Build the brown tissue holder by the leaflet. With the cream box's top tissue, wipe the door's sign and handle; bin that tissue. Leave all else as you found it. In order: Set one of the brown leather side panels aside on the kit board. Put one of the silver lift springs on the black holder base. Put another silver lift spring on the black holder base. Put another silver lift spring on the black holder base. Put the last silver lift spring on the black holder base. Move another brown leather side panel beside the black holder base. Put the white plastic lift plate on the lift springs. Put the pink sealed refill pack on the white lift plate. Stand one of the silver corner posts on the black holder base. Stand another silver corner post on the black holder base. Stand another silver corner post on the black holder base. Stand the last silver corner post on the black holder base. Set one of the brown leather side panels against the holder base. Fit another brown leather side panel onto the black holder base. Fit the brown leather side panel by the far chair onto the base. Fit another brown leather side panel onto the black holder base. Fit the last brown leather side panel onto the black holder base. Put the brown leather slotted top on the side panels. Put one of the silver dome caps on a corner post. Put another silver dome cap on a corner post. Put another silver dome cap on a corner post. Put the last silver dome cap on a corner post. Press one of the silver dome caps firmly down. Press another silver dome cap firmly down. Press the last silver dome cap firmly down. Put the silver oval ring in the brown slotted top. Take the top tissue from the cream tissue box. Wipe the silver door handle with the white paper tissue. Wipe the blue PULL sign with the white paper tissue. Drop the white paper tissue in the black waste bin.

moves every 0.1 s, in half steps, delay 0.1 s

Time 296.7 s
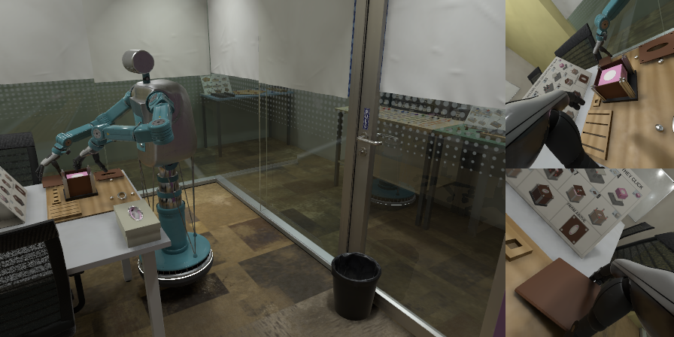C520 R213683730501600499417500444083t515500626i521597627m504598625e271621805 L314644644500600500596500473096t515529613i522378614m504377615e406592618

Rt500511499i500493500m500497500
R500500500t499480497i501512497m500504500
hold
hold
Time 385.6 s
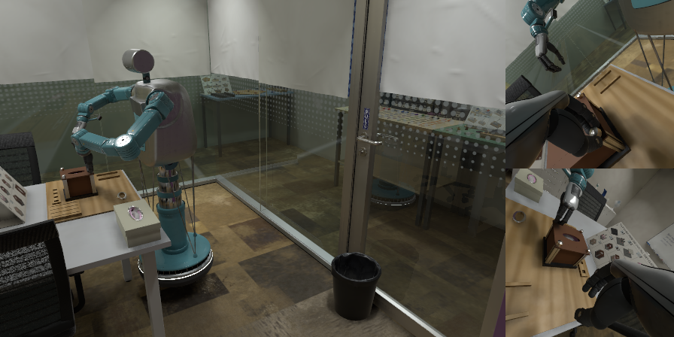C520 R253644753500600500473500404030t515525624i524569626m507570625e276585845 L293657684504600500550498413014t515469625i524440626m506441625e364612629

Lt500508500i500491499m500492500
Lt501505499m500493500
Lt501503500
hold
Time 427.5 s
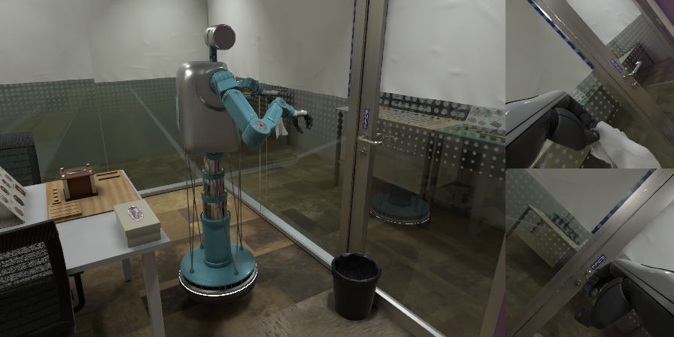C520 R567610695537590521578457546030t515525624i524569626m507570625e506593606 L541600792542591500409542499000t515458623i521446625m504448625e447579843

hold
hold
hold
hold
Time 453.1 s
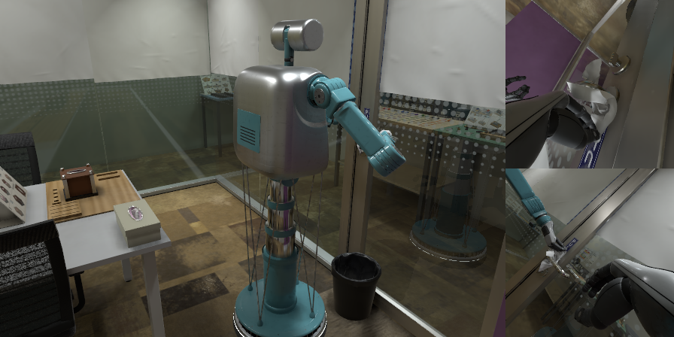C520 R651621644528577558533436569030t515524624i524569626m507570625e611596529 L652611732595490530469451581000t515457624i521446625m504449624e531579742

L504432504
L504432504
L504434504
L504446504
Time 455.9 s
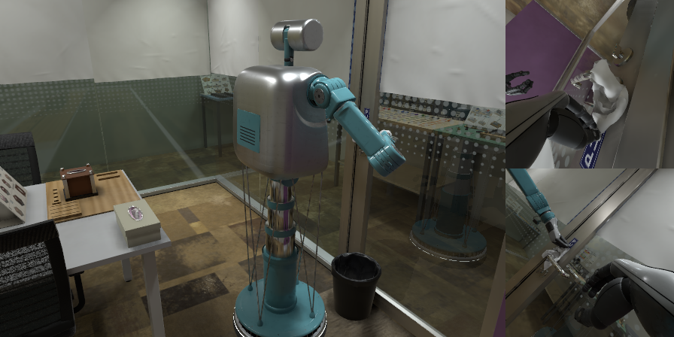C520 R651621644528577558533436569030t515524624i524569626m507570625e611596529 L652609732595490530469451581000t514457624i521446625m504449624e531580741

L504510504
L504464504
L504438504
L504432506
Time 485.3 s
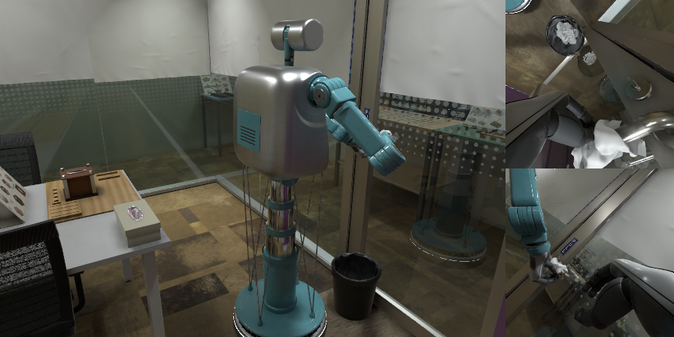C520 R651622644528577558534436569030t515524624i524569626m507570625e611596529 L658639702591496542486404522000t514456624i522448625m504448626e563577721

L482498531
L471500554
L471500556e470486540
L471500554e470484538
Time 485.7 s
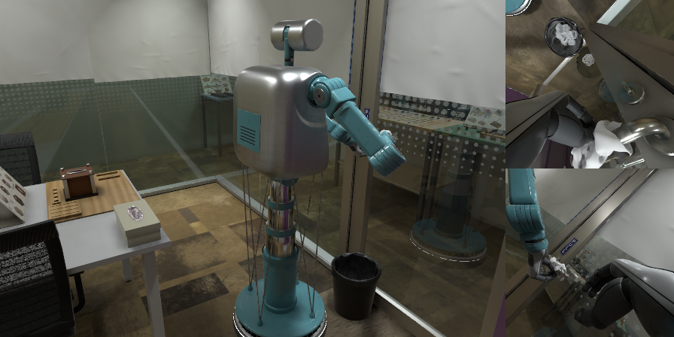C520 R651621644528577558533436569030t515524624i524569626m507570625e611596529 L654639710591497542486403522000t514456624i522448625m504448626e560576725

L471498554
L471500554
L474500545
L494500508
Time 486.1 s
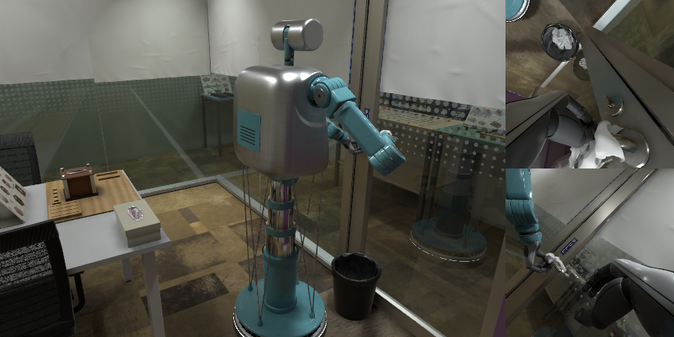C520 R651622644528577558533436569030t515524624i524569626m507570625e611596529 L648639720591497542486403522000t514456624i522448625m504448626e553574732

L518500469
L531500448
L531498446
L529498446
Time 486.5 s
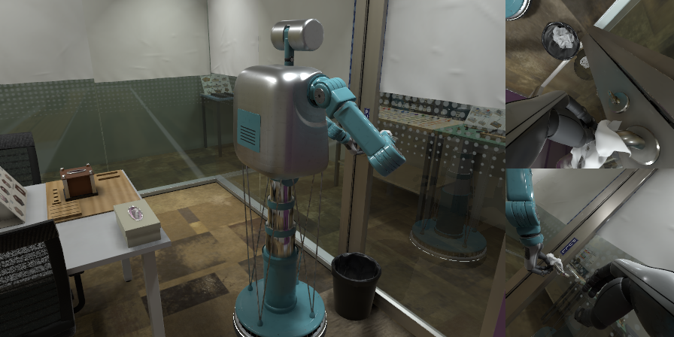C520 R651622644528577558534436569030t515524624i524569626m507570625e611596529 L653639712591497542486403522000t514456624i522448625m504448626e558576727

L531498446
L531500446
L527500452
L516498471
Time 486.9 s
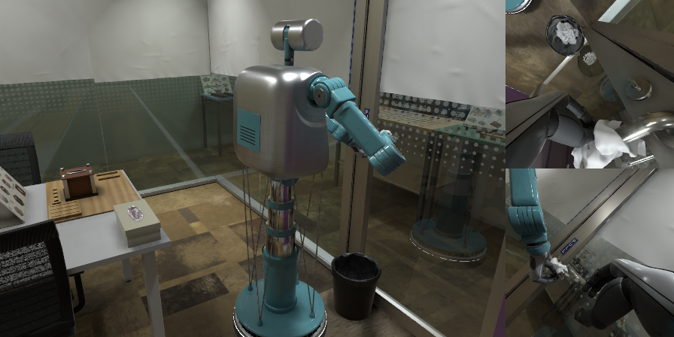C520 R651622644528577558534436569030t515524624i524569626m507570625e611596529 L658639702591496542486403522000t514456624i522448625m504448626e563578721

hold
hold
hold
hold
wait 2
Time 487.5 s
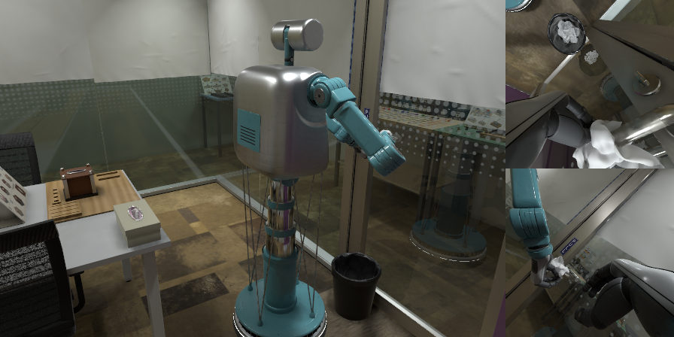C520 R651622644528577558533436569030t515524624i524569626m507570625e611596529 L660639700591497542486403522000t514456624i522448625m504448626e565578718

L500496500
L500494500
L502494502
hold
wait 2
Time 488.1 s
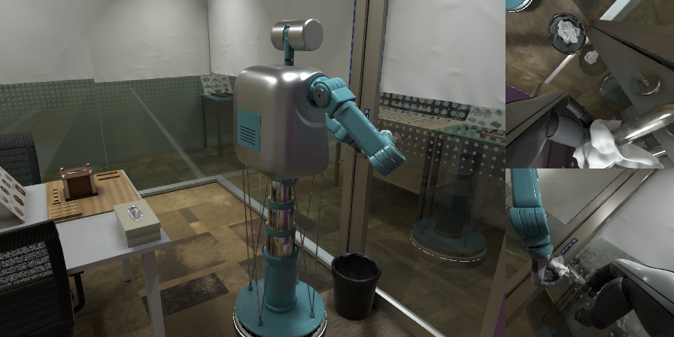C520 R651622644528577558533436569030t515524624i524569626m507570625e611596529 L660639700591497542486403522000t514456624i522448625m504448626e565578718

hold
hold
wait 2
L489496523e493488518
L478496543
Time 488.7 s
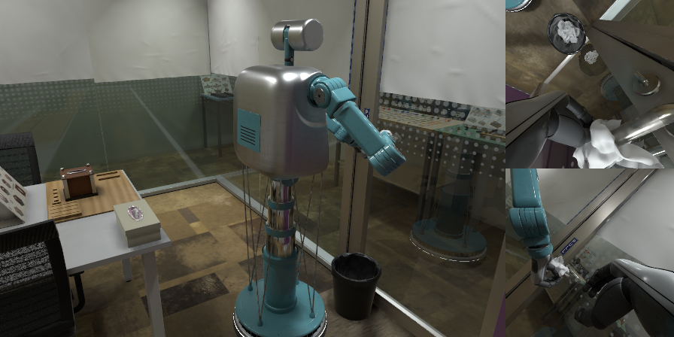C520 R651622644528577558534436569030t515524624i524569626m507570625e611596529 L659639701591496542486404522000t514456624i522448625m504448626e565577719

L471496558
L471496558
L471496558
L473498556
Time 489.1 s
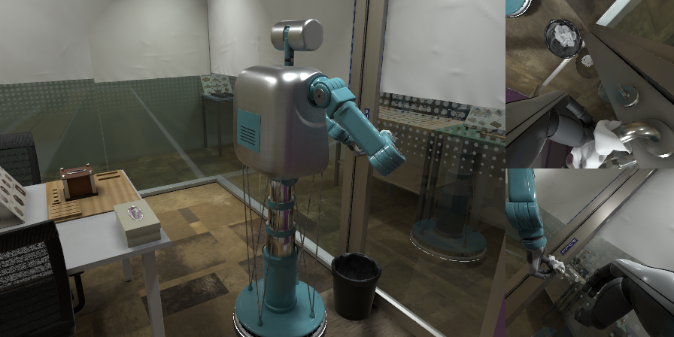C520 R651621644528577558533436569030t515524624i524569626m507570625e611596529 L653639711591497542486403522000t514456624i522448625m504448626e560576725

L473498556
L477498549
L497498514
L519498475
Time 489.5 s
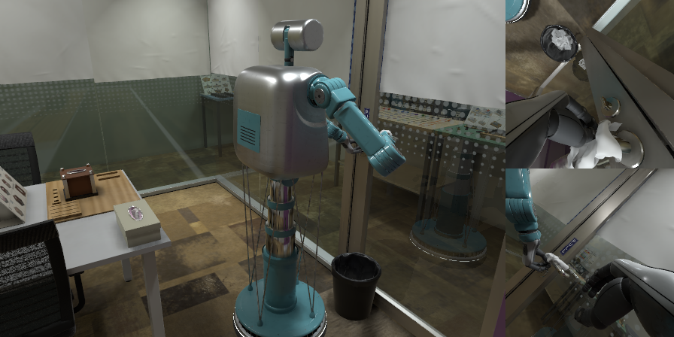C520 R651621644528577558533436569030t515524624i524569626m507570625e611596529 L648639720591497542486403522000t514456624i522448625m504448626e553575732

L531496448
L533496444e540500464
L533496444
L533496444
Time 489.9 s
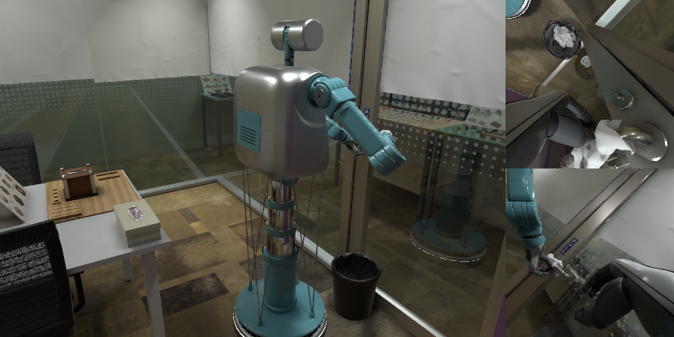C520 R651622644528577558533436569030t515524624i524569626m507570625e611596529 L653639711591496542486404522000t514455624i522448626m504448626e558576727

L533496444
L530496454
L509496489
L486496529
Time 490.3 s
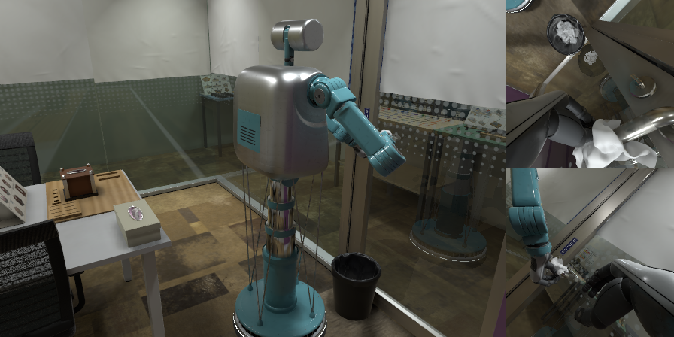C520 R651622644528577558534436569030t515524624i524569626m507570625e611596529 L659639701591496542486404522000t514455624i522448626m504448626e565577719

L473496552
L471498560
L471498558
L471498558
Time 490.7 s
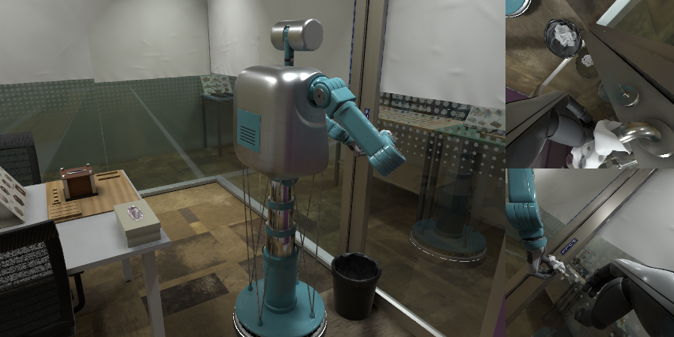C520 R651622644528577558533436569030t515524624i524569626m507570625e611596529 L653639712591497542486404522000t514455624i522448626m504448626e558576727

L471498556
L477498547e473486527
L497498512e498490506
L519498475
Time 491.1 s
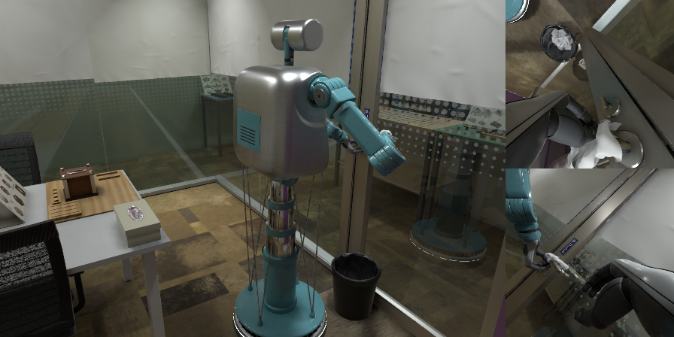C520 R651621644528577558533436569030t515524624i524569626m507570625e611596529 L648639720591496542486404522000t514455624i522448626m504448626e553574732

L531498450
L533496444
L533496444
L533496444
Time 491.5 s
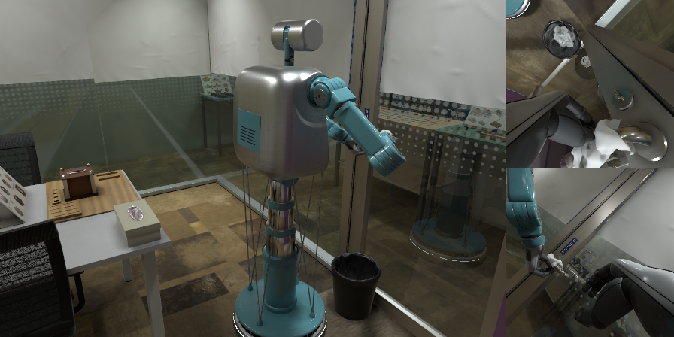C520 R651622644528577558533436569030t515524624i524569626m507570625e611597529 L654639710591496542486403522000t514455624i522448626m504448626e560576725

L533496444
L529496452
L507496490
L486496529
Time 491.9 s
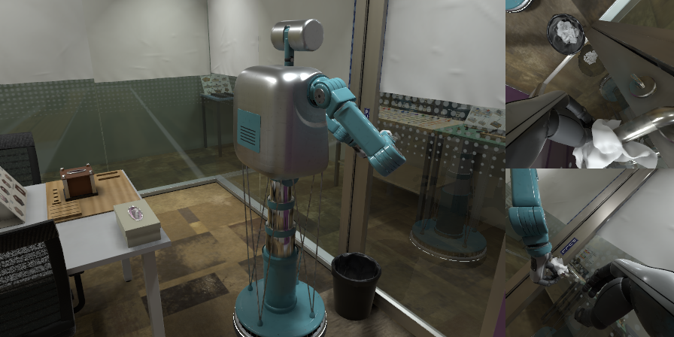C520 R651622644528577558534436569030t515524624i524569626m507570625e611597529 L659639701591496542486404522000t514455624i522448626m504448626e564577719

L473498554
L471498558
L471498558e470484540
L471498556e470482538
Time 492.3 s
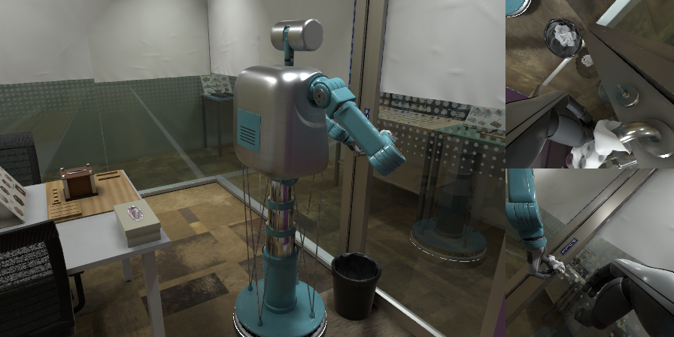C520 R651621644528577558533436569030t515524624i524569626m507570625e611596529 L653639711591497542486404522000t514455624i522448626m504448626e560576725

L471498556
L473498552
L484498533
L495498514
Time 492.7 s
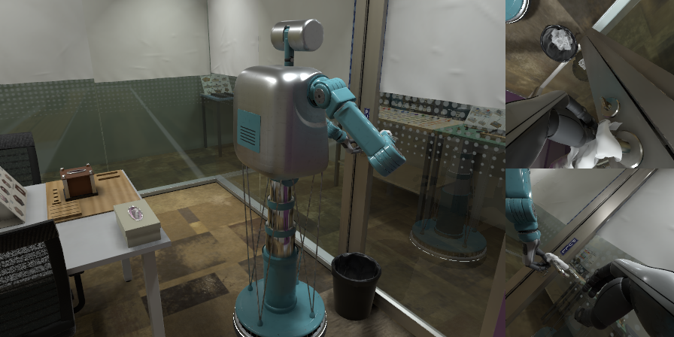C520 R651621644528577558533436569030t515524624i524569626m507570625e612597529 L647639721591496542486403522000t514455624i522448626m504448626e552574733

hold
hold
hold
hold
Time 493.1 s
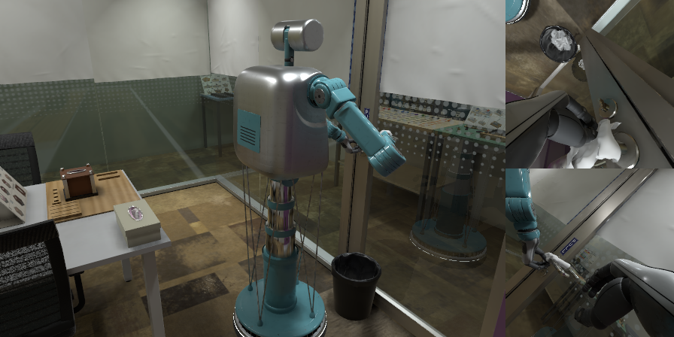C520 R651622644528577558533436569030t515524624i524569626m507570625e611597529 L647639722591496542486403522000t514455624i522448626m504448626e552574733

hold
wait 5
R502504502 L500498502
R508526508506498498500 L490504495
R515554513512498493500 L477510483
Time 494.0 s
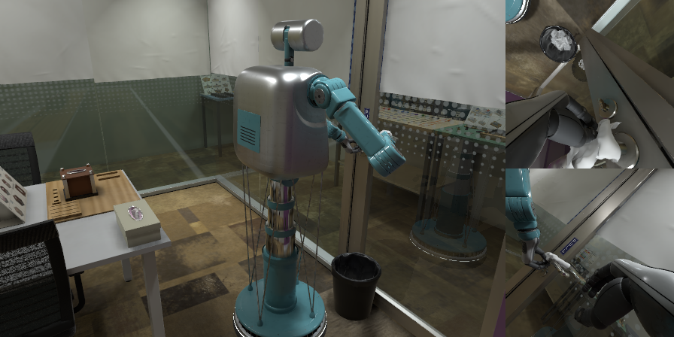C520 R652624645528576559533435568030t515524624i524569626m507570625e611598530 L647639721591496542486403522000t514456624i522448625m504448626e552574734

R521580521516500491500 L460514470
R525596525520502491500 L452510463498502500500
R527604527520500491500 L451504453492504498500t503490496i499508497
R526606527520500491500 L453502447486506495500t502494498i499506498m500504498
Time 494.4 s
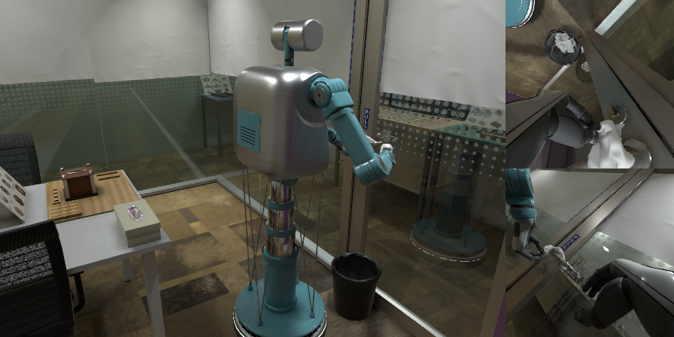C520 R657642650532565568528424559030t515524624i524569626m507570625e600613543 L637640714591497541486404525000t514456624i522448625m504448626e547577735

R526600527520500491500 L457500442482508493500t502493498
R523596523518502491500 L459498440477508491500t502490497i498508497m501505497
R521582521514502493500 L460496436475510489500t502494498i499505498m501504498e472520504
R517568517512500495500 L458496434475510489500t502493498i499506498e470520504
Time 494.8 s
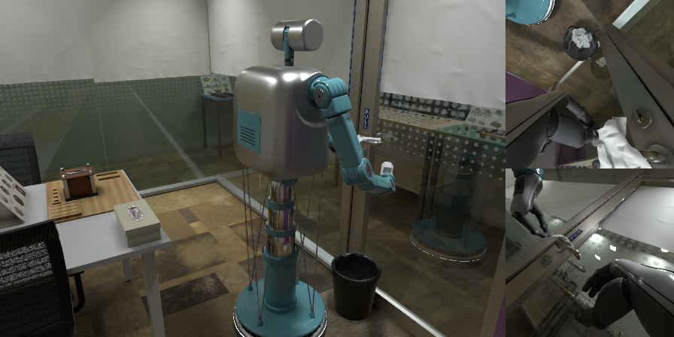C520 R662661655536553577523415548030t515524624i524569626m507570625e598619565 L629640700593498536482410540000t513456624i521447626m504448626e541581737

R511542509506500496500 L463498440477510491500t502494498i499506498e472522502
L469498450479508491500e474522499
L480498469488506495500t502495498i499505498m500504498
L491498488
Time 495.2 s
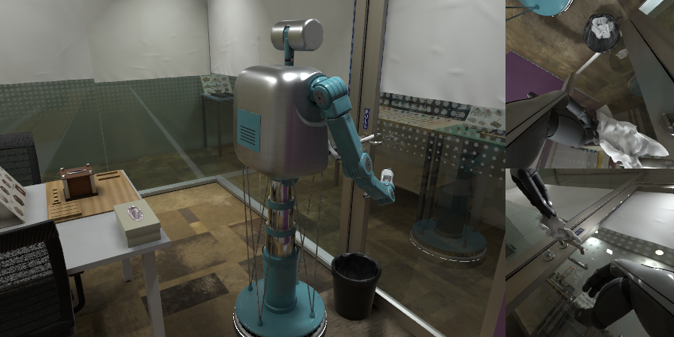C520 R664666657537550578521413545030t515524624i524569626m507570625e601618574 L622640690595497531480418553000t514457624i521447626m504448626e537584737

R502502498500500502500
R502502500 L500500500500500498500
L500500500
hold
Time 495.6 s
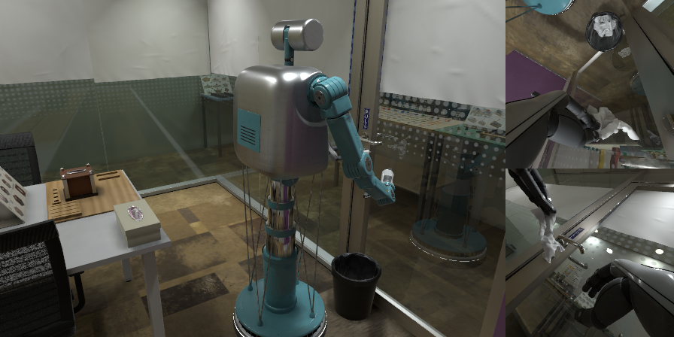C520 R664667657537550578522413545030t515524624i524569626m507570625e602618574 L622639690595497531480418554000t513457624i521448626m504448626e536585737

hold
R500500500
hold
hold
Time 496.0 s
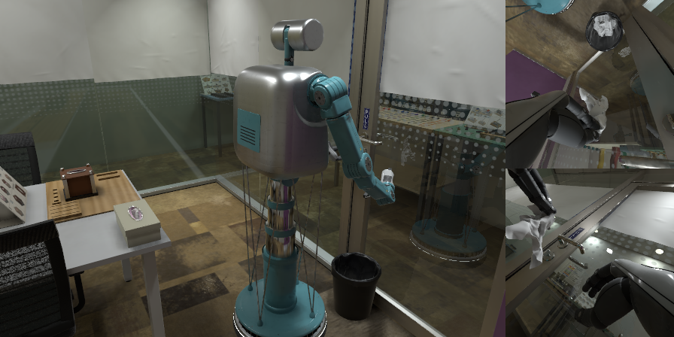C520 R664667657537550578522413545030t515524624i524569626m507570625e602618574 L622639690595496531480418554000t513457624i521448626m504448626e536585737

hold
hold
hold
hold
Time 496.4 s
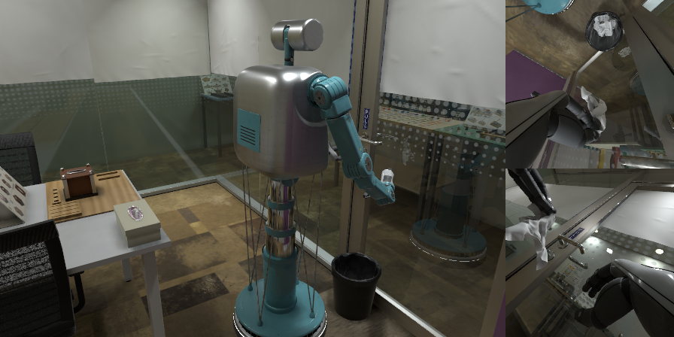C520 R664667657537550578522413545030t515524624i524569626m507570625e602618574 L622639690595496531480418554000t513457624i521448626m504448626e536585737

hold
hold
hold
hold
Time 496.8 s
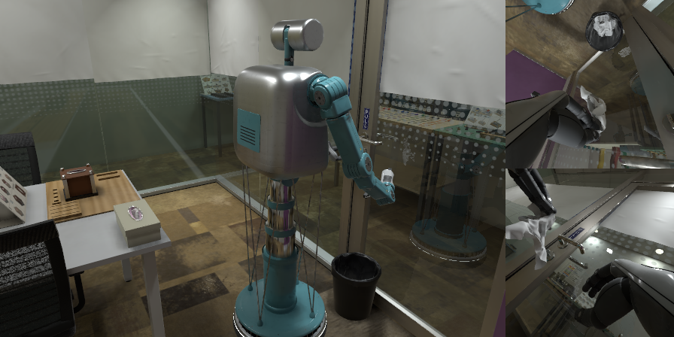C520 R664667657537550578522413545030t515524624i524569626m507570625e602618574 L622639690595496531480418554000t513457624i521448626m504448626e536585737

hold
hold
hold
hold
hold
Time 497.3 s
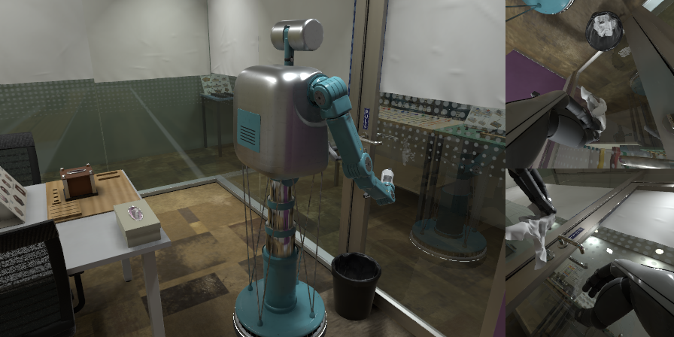C520 R664667657537550578522413545030t515524624i524569626m507570625e602618574 L622639690595496531480418554000t513457624i521448626m504448626e536585737

hold
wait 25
L526490505
L554480507
L577474510
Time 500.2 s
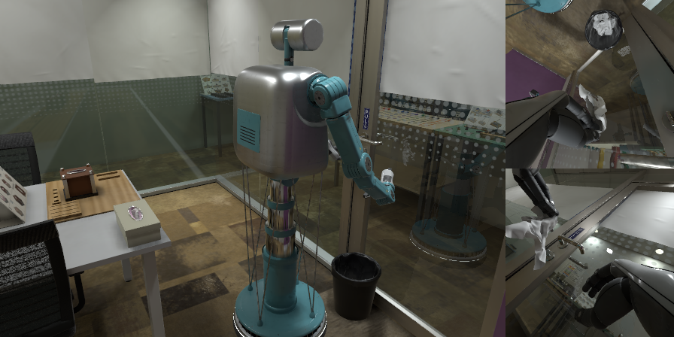C520 R664667657537550578522413545030t515524624i524569626m507570625e602618574 L625638690595496531479418554000t513457624i521448626m504449626e537585737

L585470509
L581470514500502502500
L569476516t502493498i500506498
L553484519t502494498i500505498
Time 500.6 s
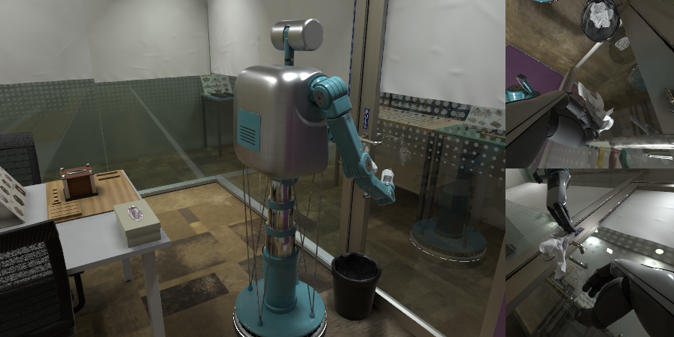C520 R664667657537550578522413545030t515524624i524569626m507570625e602618574 L642632693595497530480418554000t513457624i521448626m504449626e547579734

L539490518e522482495
L531492516e518486495
L529494516e514488495
L519496511e508494496
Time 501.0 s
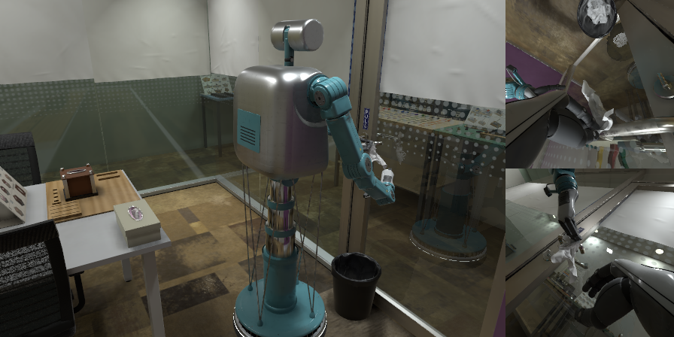C520 R664667657537550578522413545030t515524624i524569626m507570625e602618574 L652630697595497530481418554000t514457624i522448626m504448626e553575732

Le504498498
hold
Lt502492498i499506498
Lt502491498i499507498m501504498
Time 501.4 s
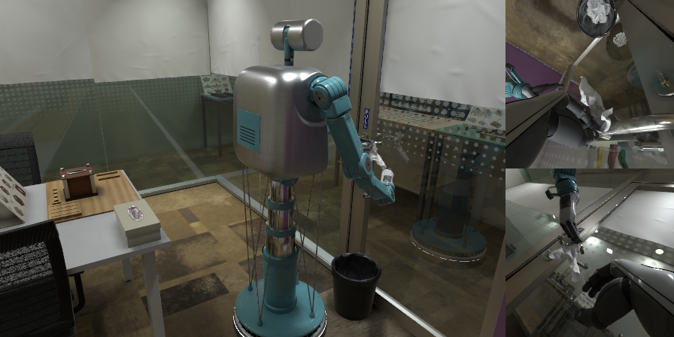C520 R664667657537550578522413545030t515524624i524569626m507570625e602618574 L652630697595497530481418554000t514457624i522448625m504449626e553575732

Lt502490497m501505498
Lt502489496i499508497
Lt502487495i498509496m500506497
Li498510496
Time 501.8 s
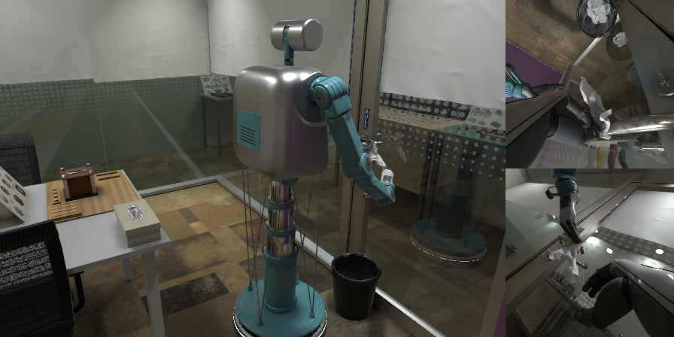C520 R664667657537550578522413545030t515524624i524569626m507570625e602618574 L652630697595497530481418554000t514457624i522448626m504448626e553575732

hold
hold
hold
hold
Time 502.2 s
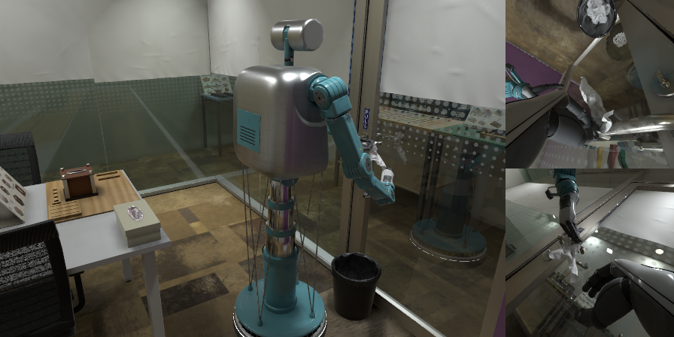C520 R664667657537550578522413545030t515524624i524569626m507570625e602618574 L652630697595498530481418554000t513457624i521448626m504448626e553575732

hold
hold
hold
hold
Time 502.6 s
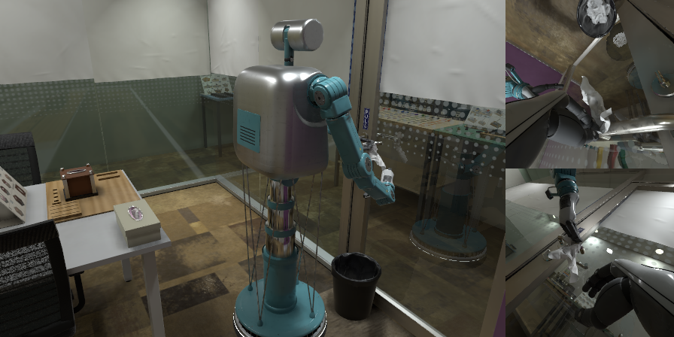C520 R664667657537550578522413545030t515524624i524569626m507570625e602618574 L652630697595498530481418554000t513457624i521448626m504448626e553575732

hold
hold
hold
hold
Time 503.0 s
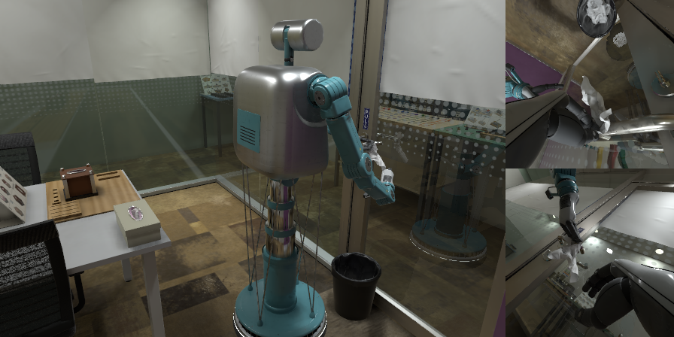C520 R664667657537550578522413545030t515524624i524569626m507570625e602618574 L652630697595498530481418554000t513457624i521448626m504448626e553575732

hold
hold
hold
hold
hold
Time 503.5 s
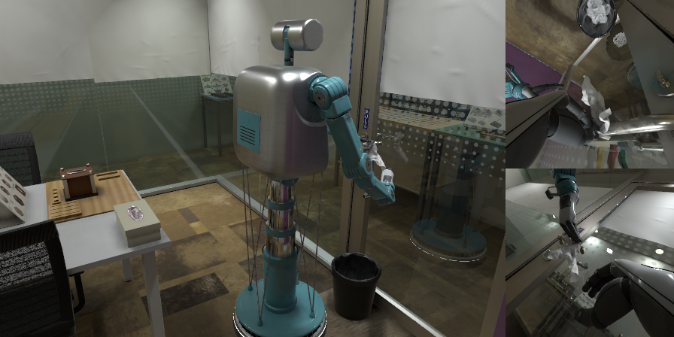C520 R664667657537550578522413545030t515524624i524569626m507570625e602618574 L652630697595498530481418554000t513457624i521448626m504448626e553575732

hold
hold
hold
hold
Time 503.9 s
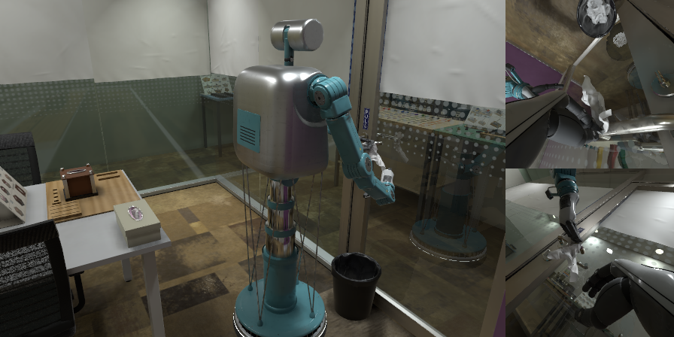C520 R664667657537550578522413545030t515524624i524569626m507570625e602618574 L652630697595498530481418554000t513457624i521448626m504448626e553575732

hold
hold
hold
hold
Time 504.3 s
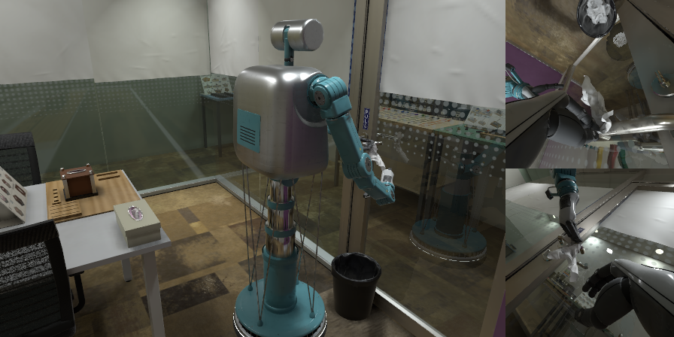C520 R664667657537550578522413545030t515524624i524569626m507570625e602618574 L652630697595498530481418554000t513457624i521448626m504448626e553575732

hold
hold
hold
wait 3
L491498523
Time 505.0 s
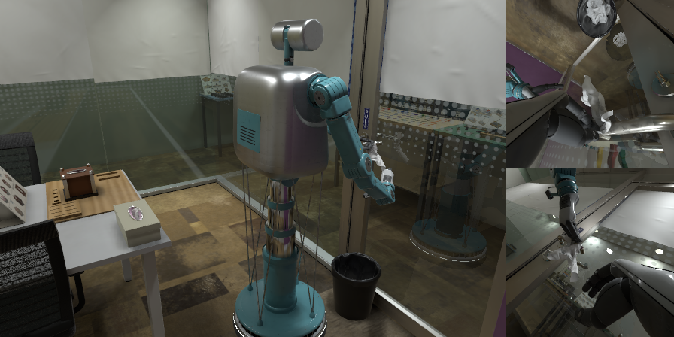C520 R664667657537550578522413545030t515524624i524569626m507570625e602618574 L652630697595498530481418554000t513457624i521448626m504448626e553575732

L480498543
L473500556
L473500556
L473500556
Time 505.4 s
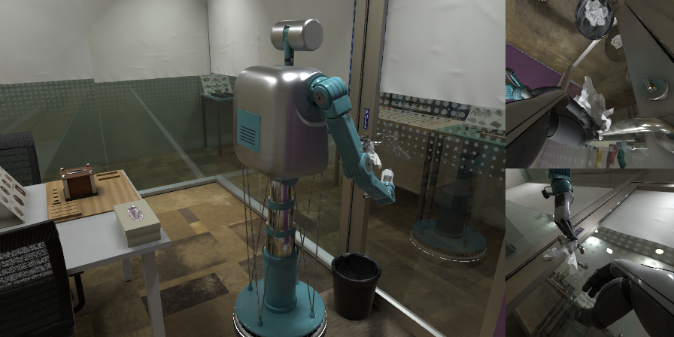C520 R664667657537550578522413545030t515524624i524569626m507570625e602618574 L648630704596497530481418554000t513457624i521448626m504448626e548574736

L473498556
L473498556
L479498547
L499500512
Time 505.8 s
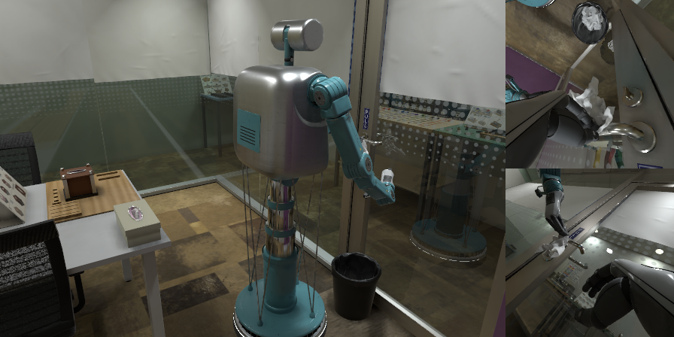C520 R664667657537550578522413545030t515524624i524569626m507570625e602618574 L642630714596497529481418554000t513457624i521448626m504448626e539573741

L519500475
L531500452
L533500448e547502475
L533498448
